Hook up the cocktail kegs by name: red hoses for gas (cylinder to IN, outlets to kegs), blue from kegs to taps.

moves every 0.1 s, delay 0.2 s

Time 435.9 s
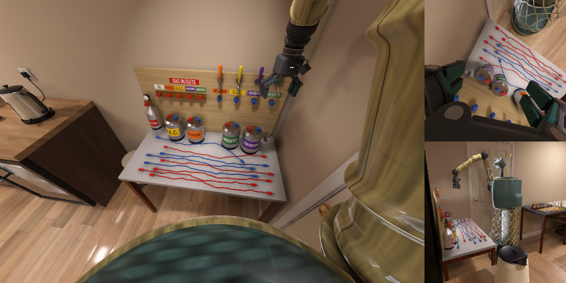C546 R568573386501600499401501489112e525458290

hold
B500500502
B500500507
B500500513
B500500520
R498500500 B500500527
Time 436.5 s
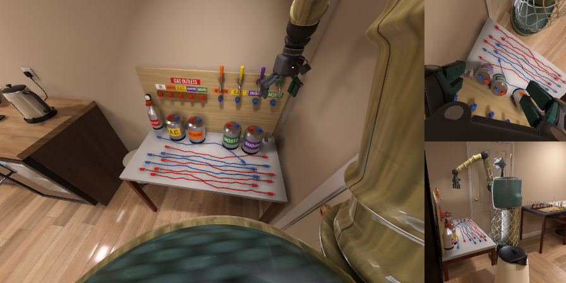C546 R568573386501600499401500489112e525458290

B500500534
B500500539
R499499500 B500500546
B500500552
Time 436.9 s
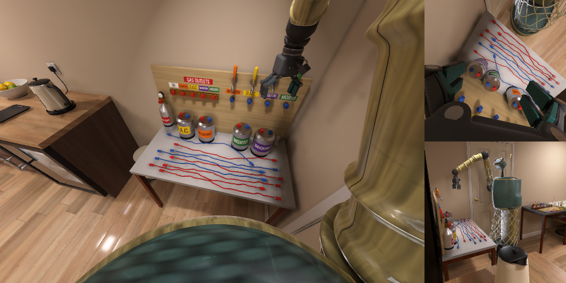C546 R568573386501600499401500489112e526458289

B500500557
R498500500 B500500561
R499500500 B500500566
B500500569
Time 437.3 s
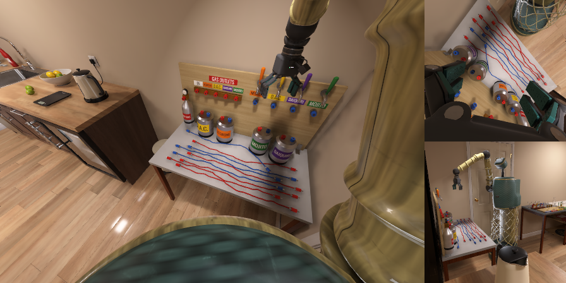C546 R568573386501600499401501489112e527458289

B500500574
R499500500 B500500577
B500500579
R499499500 B500500582
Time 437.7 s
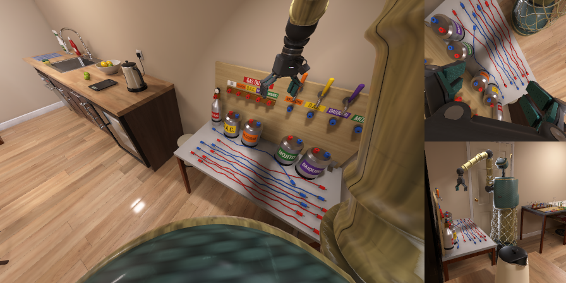C546 R567573386501600499401501489112e525458290

B500500583
B500500584
B500500585
B500500584
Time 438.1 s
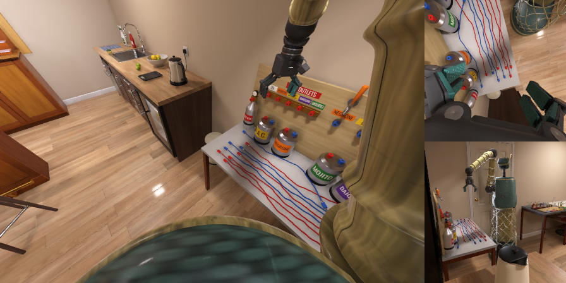C546 R567573386501600499401501489112e527458289

B500500584
B500500583
B500500581
B500500578
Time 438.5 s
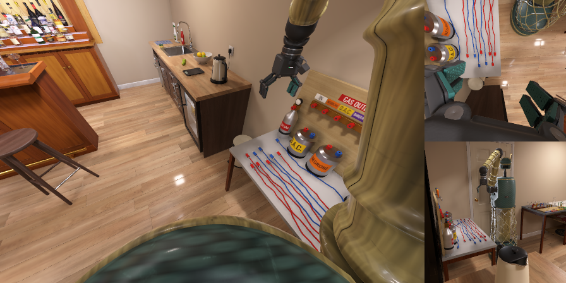C546 R567573386501600499401501489112e527458289

B500500576
B500500573
B500500568
B500500565
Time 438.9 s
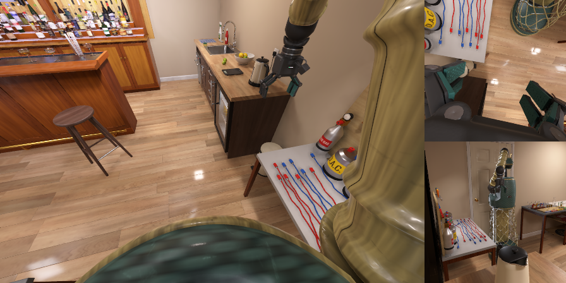C546 R567573386501600499401501489112e527458289

B500500560
R500500499 B500500555
R501500499 B500500549
B500500544
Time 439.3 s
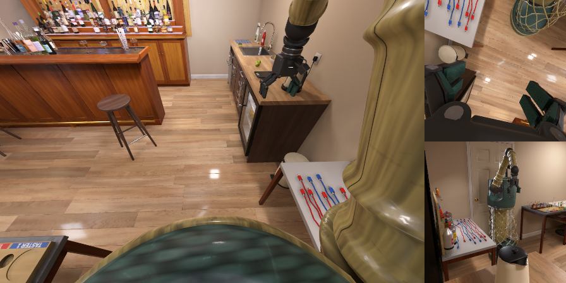C546 R567573386501600499401501489112e525458290

B500500537
B500500531
B500500525
R501500499 B500500519
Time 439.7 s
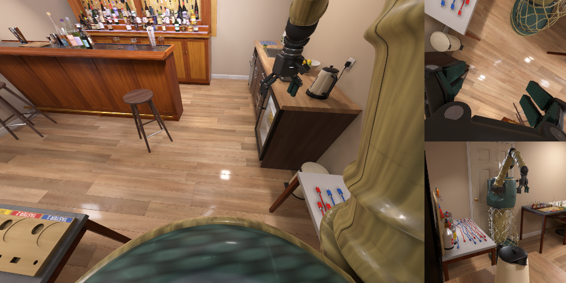C546 R568573386501600499401501489112e525458290

B500500512
R501499499
B504500501
B512500500
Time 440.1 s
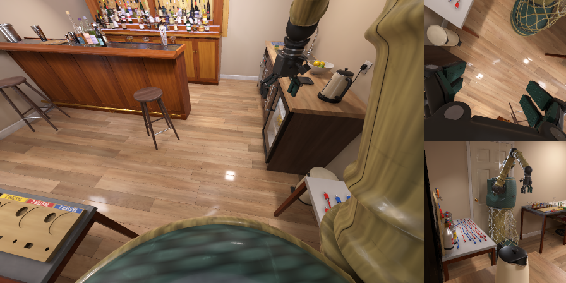C546 R568573386501600499401501489112e525458290

B521500500
B529500499
B537500499
B544500500
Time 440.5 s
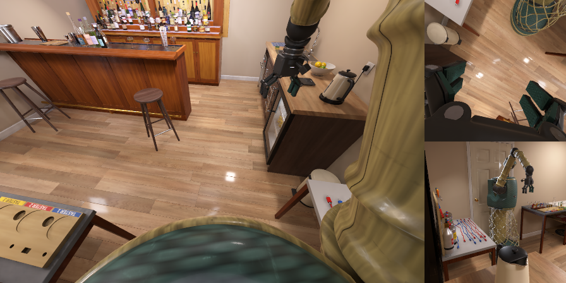C546 R568573386501600500401501489112e526458288

B551500500
B557500500
B562500500
B564500500
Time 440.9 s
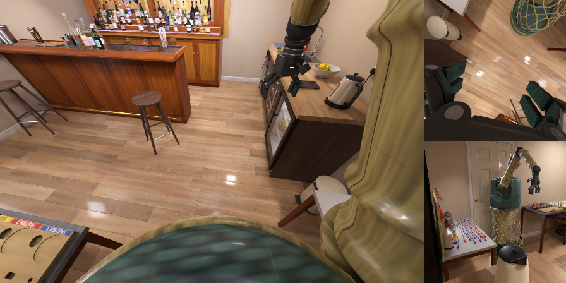C546 R568573386501600500401501489112e526458287

R500500500 B566500500
B568500500
B567500500
B567500500
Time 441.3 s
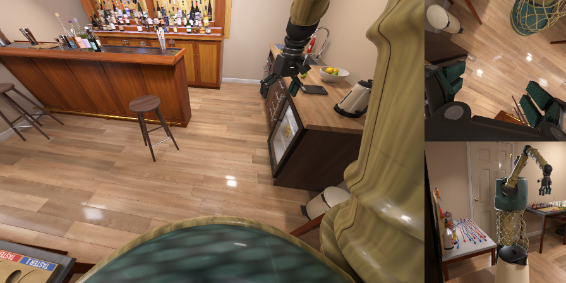C546 R568573386501600500401501489112e526458290

B564500500
B560500500
B554500501
B549500501
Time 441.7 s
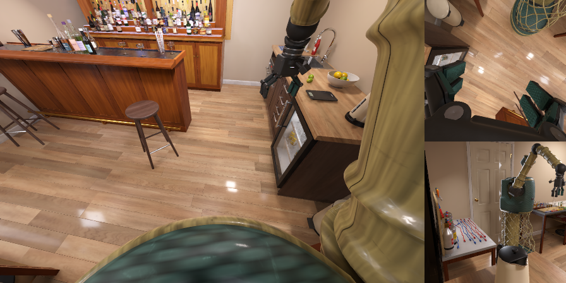C546 R568573386501600499401501489112e526458286

B542500500
B534500500
B526500500
B517500500
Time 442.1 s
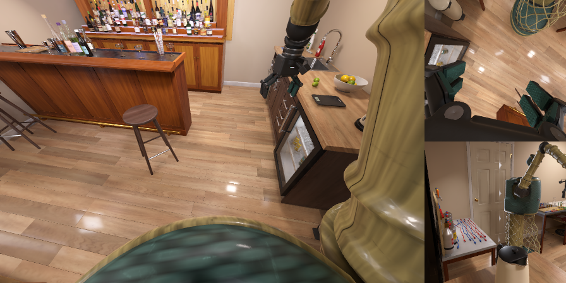C546 R568573386501600499401501489112e526458289

B508500500
B502500498
B500500493
B500500487
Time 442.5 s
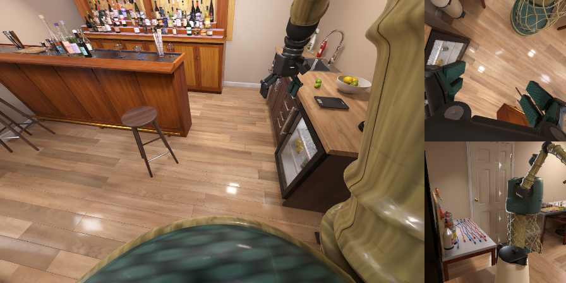C546 R568573386501600499401501489112e526458289

B500500481
B499500474
R501500499 B499500468
B500500463
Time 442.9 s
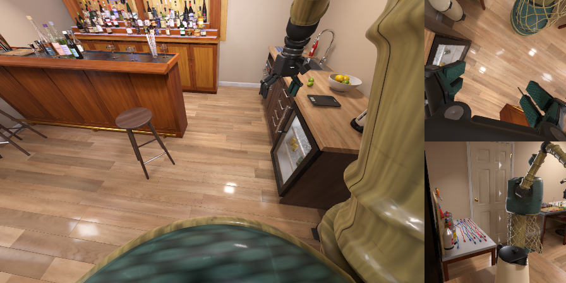C546 R568573386501600499401501489112e525458290

R501499499 B500500457
B500500452
B500500447
B500500443
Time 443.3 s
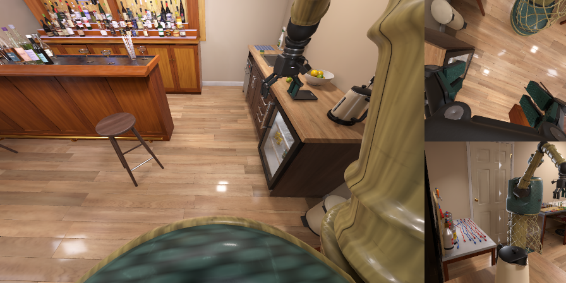C546 R568573386501600499401501489112e524458290

R500500499 B500500438
B500500434
B500500431
B500500427
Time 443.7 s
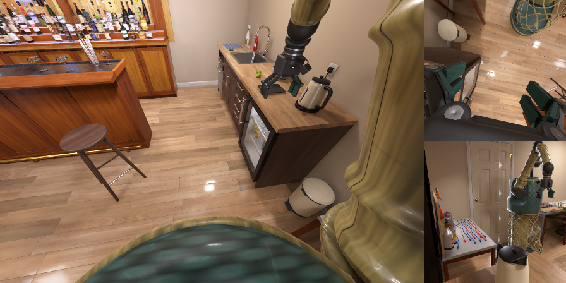C546 R568573386501600499401501489112e524458290

R500499499 B500500422
B500500421
B500500420
R500500500 B500500418
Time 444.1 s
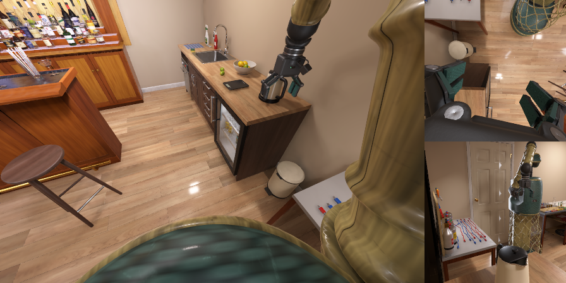C546 R569573386501600499401500489112e524458290

B500500416
B500500416
B500500415
B500500415
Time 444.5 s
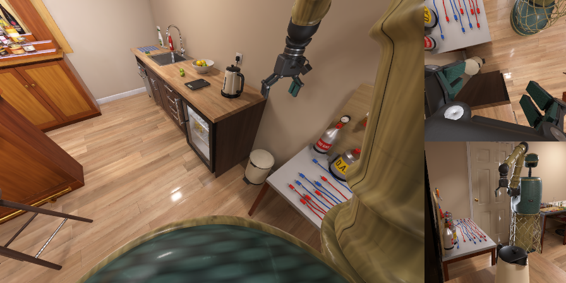C546 R569573386500600499401500489112e524458290

B500500416
B500500416
B500500417
B500500420
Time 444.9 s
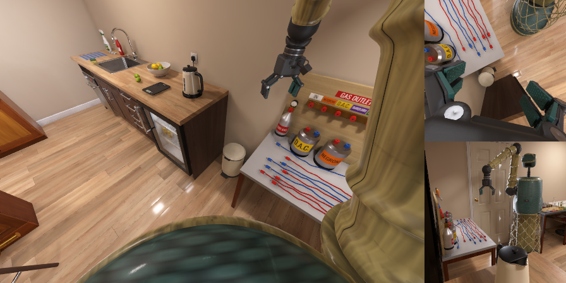C546 R569573386500600499401500489112e524458290

B500500423
B500500426
B500500428
B500500432
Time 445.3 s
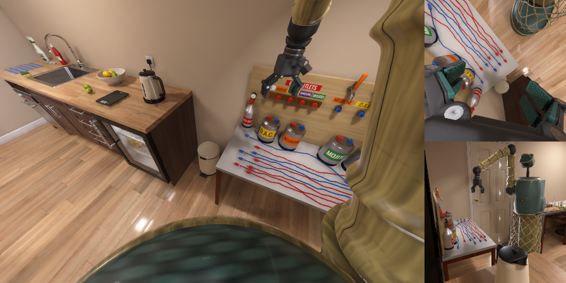C546 R569573386500600499401500489112e526458290

B500500435
B500500440
R498499500 B500500445
B500500451
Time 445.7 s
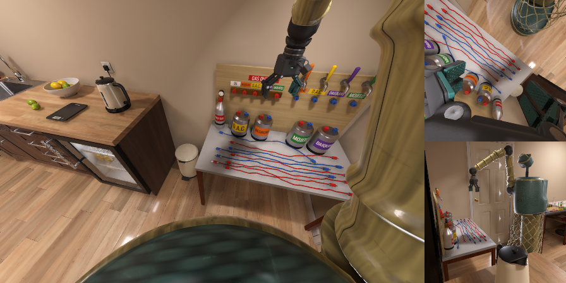C546 R569573386500600499401500489112e524458290

B500500455
R499500500 B500500460
B500500465
R499500500 B500500472
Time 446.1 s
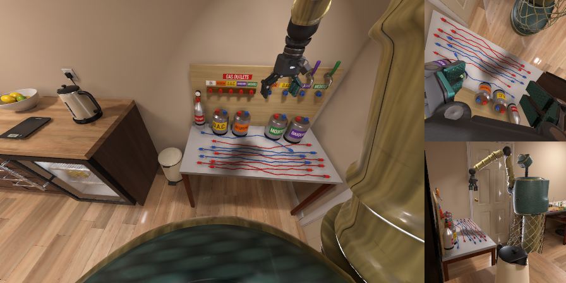C546 R568573386500600499401500489112e525458290

B500500478
B500500484
R498500500 B500500490
hold
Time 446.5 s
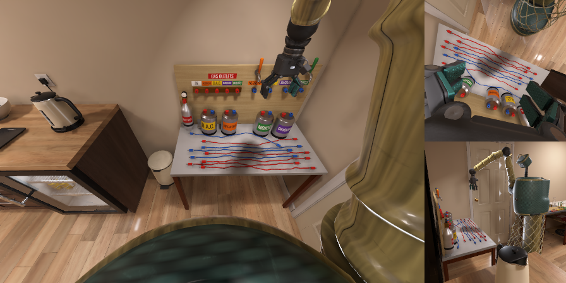C546 R568573386500600499401500489112e525458290

hold
hold
R500501500
R500506500e500506500
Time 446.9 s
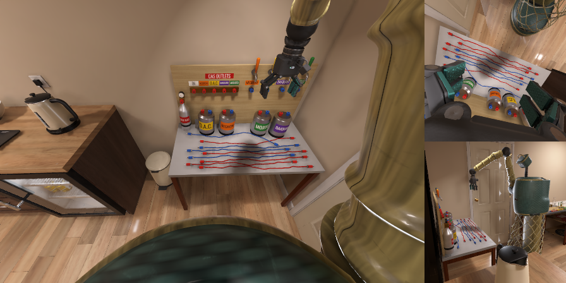C546 R568573386501600499401501489112e526458290

R500513500e500513499
R499519500e500519500
R500523500e501520501
R500525499e501521502
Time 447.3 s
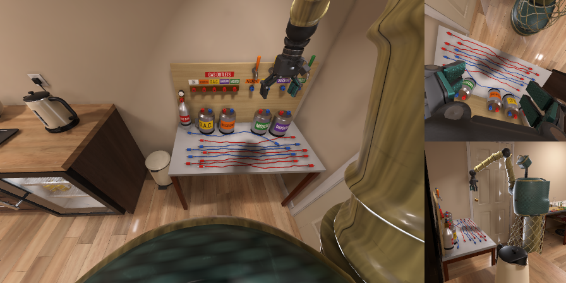C546 R568574386501600499401501489112e526458290

R500522499e500521501
R500520500e500520500
R500520500e500520500
R500520500e500520500
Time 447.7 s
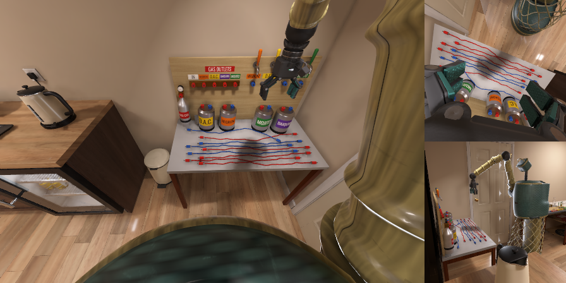C546 R568575386501600499401501489112e526458291

R500520500e500520499
R500519499e500520499
R500519499e500520499
R500519500e500520500
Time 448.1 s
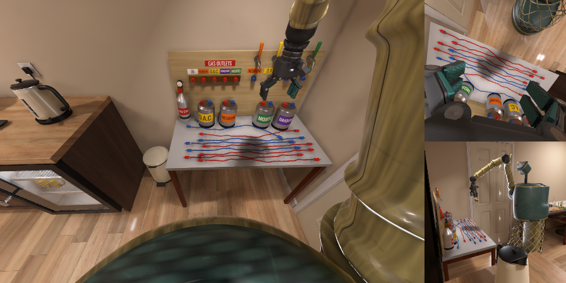C546 R568575386501600499401501489112e526458290

R500519500e500520500
R500519500e500520499
R499516500e499520498
R499509500e499515497
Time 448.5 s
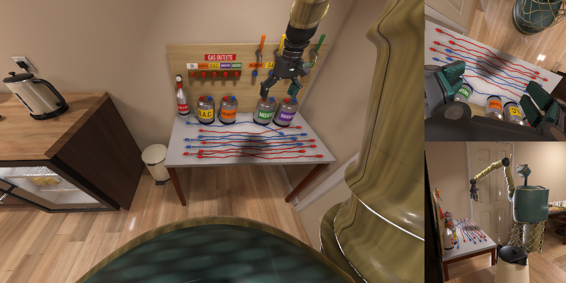C546 R568575386501600499401501489112e526457290

Re499507498
hold
hold
hold
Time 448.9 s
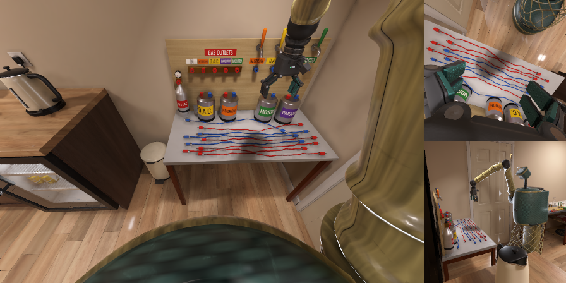C546 R568573386501600499401501489112e526458289

R500501500
R498502500501501501500
R491505503502503502500
R484510506503505504500
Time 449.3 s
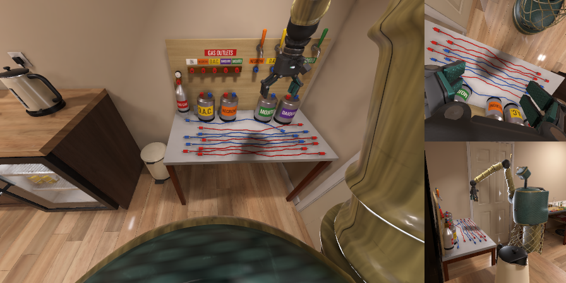C546 R568573386500600500401500489112e526458290

R475516510504508506500
R469521512505511509500
R466524511506512511500
R464525511506513512500e509501507
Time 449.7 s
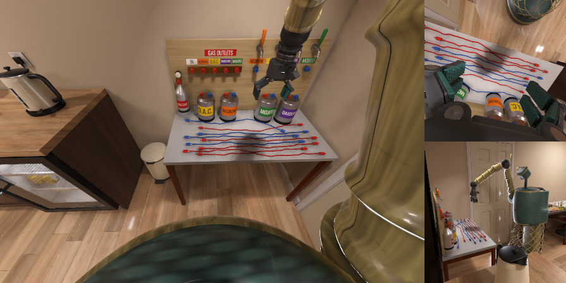C546 R558580390492599506400492501112e527458292

R463525510505513513500e511502509
R463525510504513513500
R464525509503513513500
R466524509503513514500
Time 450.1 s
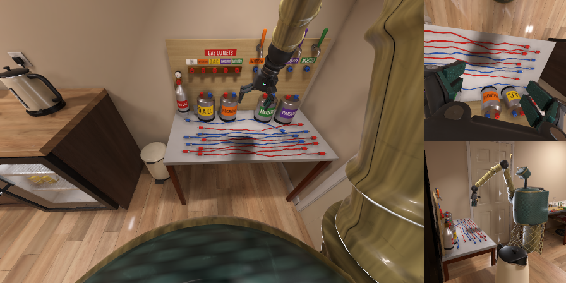C546 R542591394477596516405474519112e531459296

R466523510502513514500
R467522511501513514500e526507520
R467521512500513514500e527510523
R467521513499513514500e532512525
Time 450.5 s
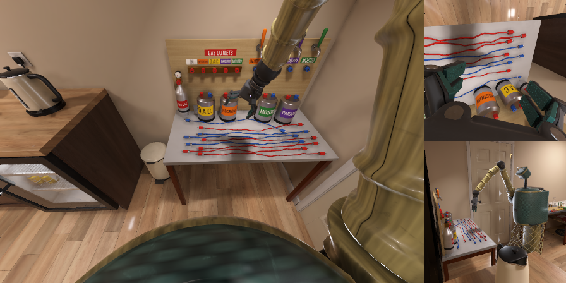C546 R529600398464590524416458533112e538461301

R469521513498513514500
R470520514498512513500
R470519515497513513500
R471518516496513514500
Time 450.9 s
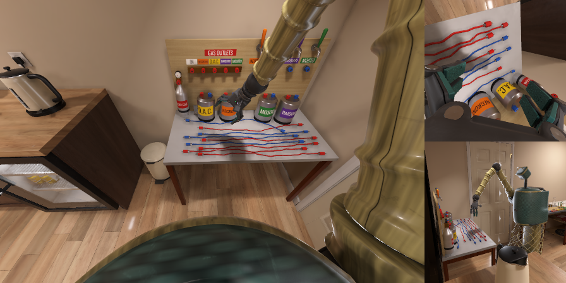C546 R515610404452583530434444550112e549466312

R472517516495512514500e528526530
R473517516494512513500
R472517516494512512500
R473516517493512512500
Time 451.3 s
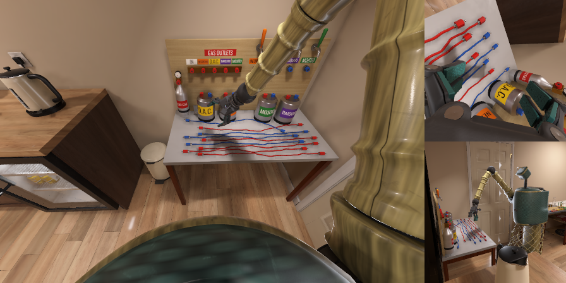C546 R502618411443575534456437564112e561476324

R474515517492511513500
R474516516491511512500
R474516515490511512500
R473515515490511511500
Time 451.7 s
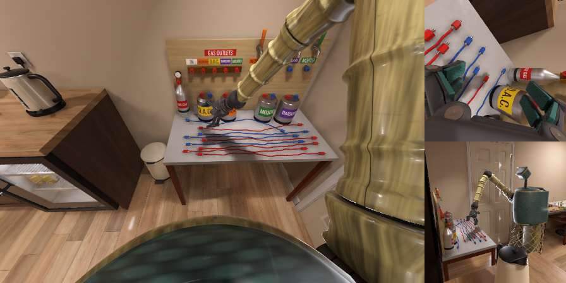C546 R490625417436568536480440577112e566487336

R475515515489510511500
R475515514488510510500e493525519
R475515514488510510500e490524517
R475515516488510509493e488525517
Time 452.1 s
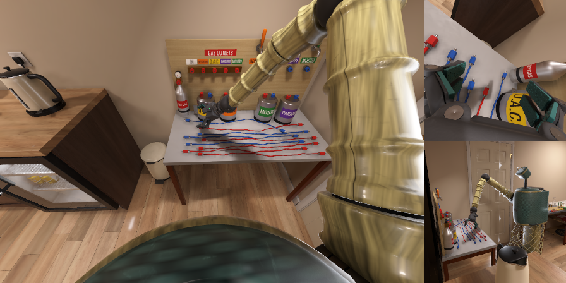C546 R479632424432564536502453588112e566499345

R476515519487509509500e486525516
R476514524487509509485e481525516
R476514530488510508500e476526515
R476513537489511508482e472528514
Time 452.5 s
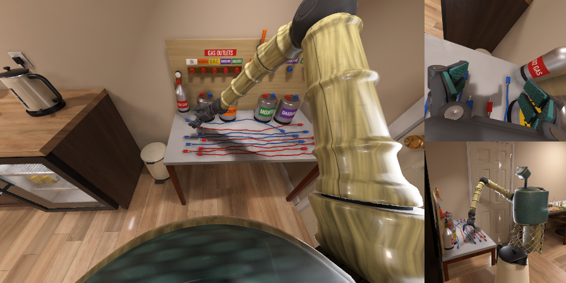C546 R467640433428561533522475594095e557512354

R478512543490511507500
R482511546492510506482
R485509543494509505500
R488507537496507504495
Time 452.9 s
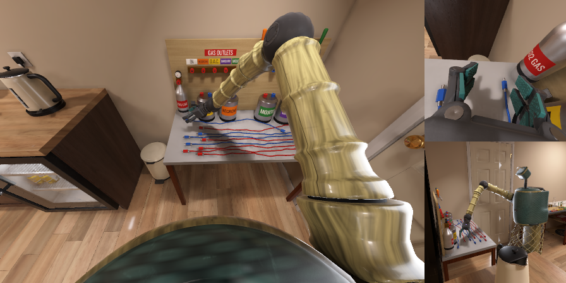C546 R458644448427559534537492593073e547521358

R492504527498505503500
R495502516499504502500
R497500508
hold
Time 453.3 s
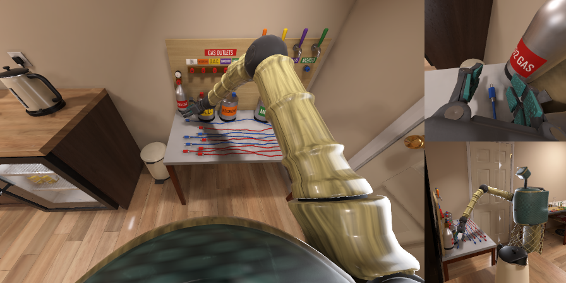C546 R453647463427558537546500589060e537533362

R500500500
hold
R501500500
R500499500500500500476
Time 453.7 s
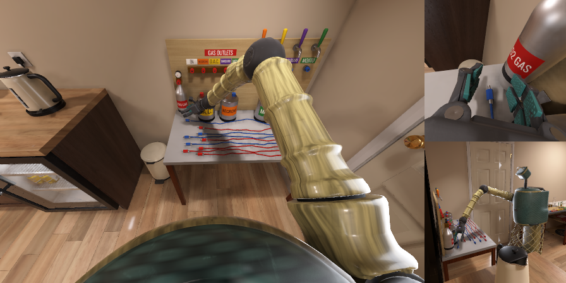C546 R453647463427557538546500589060e537534362

R500505501e496504501
R499514502
R498523503
R498526504
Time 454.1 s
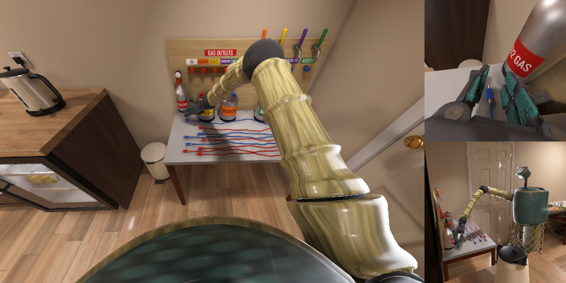C546 R453649464427557538546500589036e536534363

R499523503
R499519501
R500515501
R500513500
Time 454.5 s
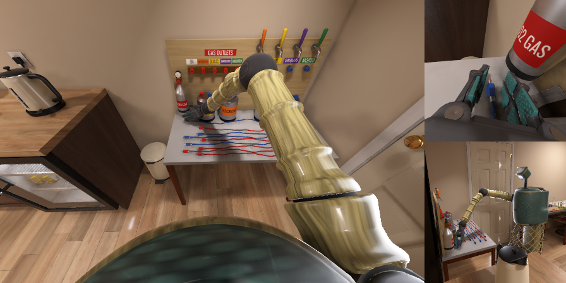C546 R452660465427557538546500589036e535545365

R500508499
R500503500
R500500500
R500500500499500500464
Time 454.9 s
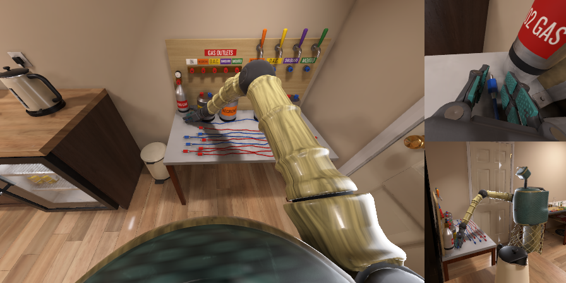C546 R452664465427557538546500589036e535548366

hold
hold
hold
hold
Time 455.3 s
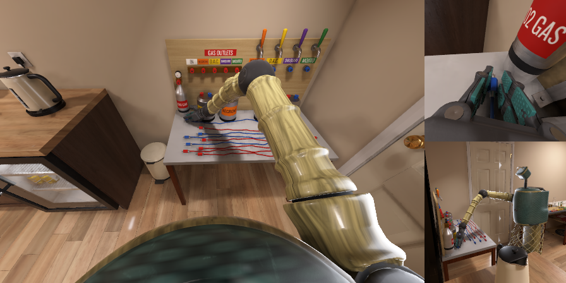C546 R452664465427558537546501589020e535548366

hold
R499489499
R500477496501499500500e499480496
R502467484502494498500
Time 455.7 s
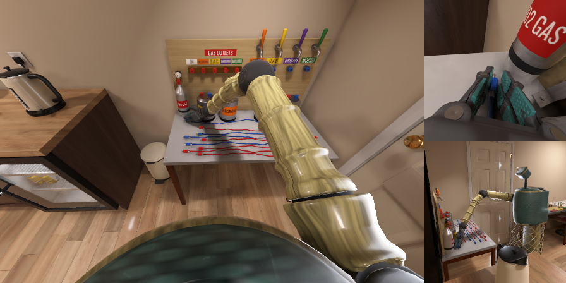C546 R452663465427558538546501589019e535547366

R503467469503489497500
R506473458503485497500
R507482452502482496500
R507486451503481496500e505468488
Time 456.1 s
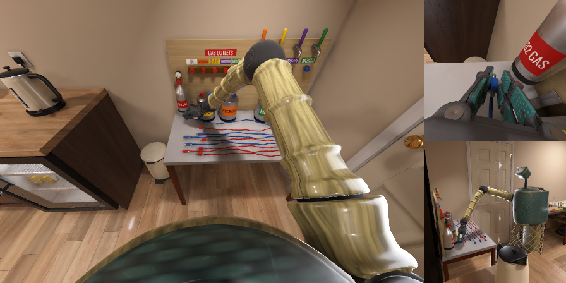C546 R454650454425558530534495594019e539531362

R507486453504481497500e505472489
R509484460506481498500e507476490
R511483469507482498500
R512482480509483498500
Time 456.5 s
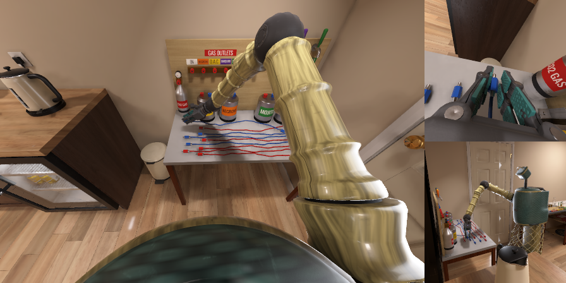C546 R457644436422560515511489599019e541521358

R512480488511484498500
R513479495512485498500
R513478500513486499500
R513478503513486499500
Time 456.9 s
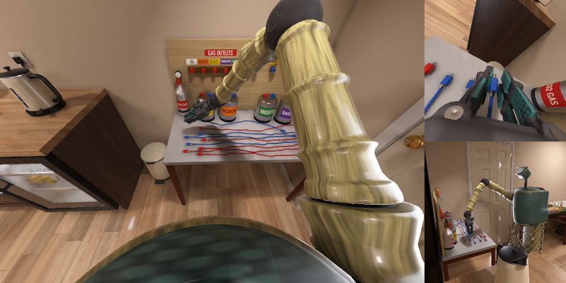C546 R463635428421561505484472595019e547511353

R514477504514487498500
R514478503514487497500
R513478502514487497500
R513478502514488498500e505486491
